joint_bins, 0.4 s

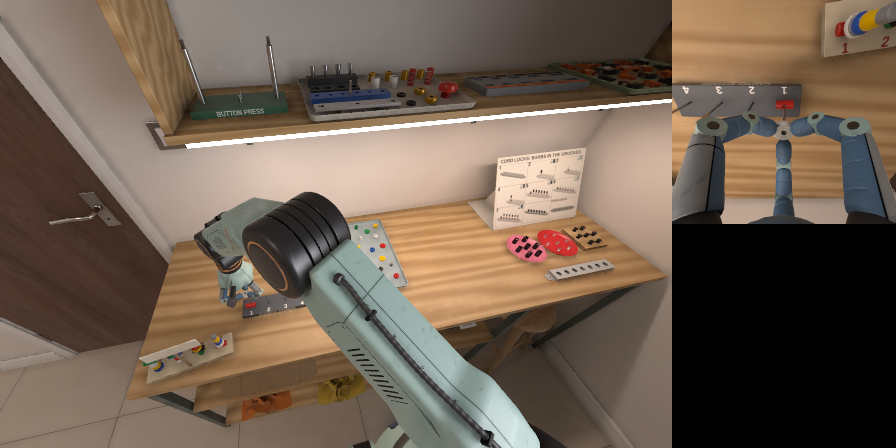R joints -41 54 74 -3 49 -20, 465 406 94, 0 0 -100, 45 89 0, 18, tips 0 -17 132, 14 8 132, -15 8 132. Torso joints 320. Base. Camera 48 197 774, 70 -11 -71, -16 -99 0

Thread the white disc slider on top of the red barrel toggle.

128 131 127 128 126 128 5 128 128 128 128 128 128 128 128 128 128 128 128 128
